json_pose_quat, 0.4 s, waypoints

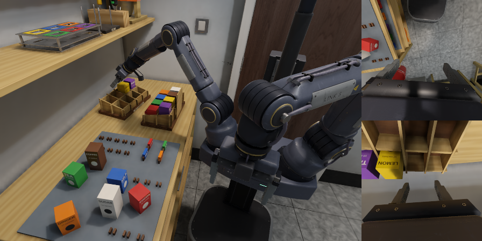R -25 -827 163, 17 -65 -74, 96 26 0, 63. L 445 -33 267, 0 0 -100, 0 100 0, 110. Base. Camera 777 -37 655, -75 -34 -57, -44 89 5
{"right": {"position": [-0.025, -0.827, 0.163], "rotation": [0.283, 0.566, 0.743, -0.219], "gripper": 0.063}, "left": {"position": [0.445, -0.033, 0.267], "rotation": [0.001, 0.000, -1.000, -0.001], "gripper": 0.110}, "base": [0.000, 0.000, 0.000]}

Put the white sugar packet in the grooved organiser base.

{"right": {"position": [0.129, -0.786, 0.160], "rotation": [0.317, 0.426, 0.831, -0.164]}}
